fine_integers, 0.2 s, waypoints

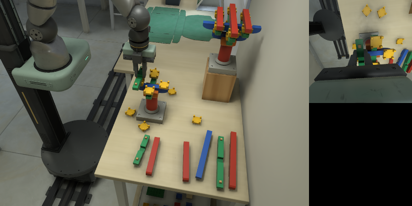R 463 -81 937, 0 0 -100, 100 2 0, 19. Base. Camera 663 -810 1524, -14 70 -70, 98 20 1
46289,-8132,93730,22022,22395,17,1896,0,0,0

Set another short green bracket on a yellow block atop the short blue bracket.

46289,-8131,93728,22021,22393,10,3096,0,0,0
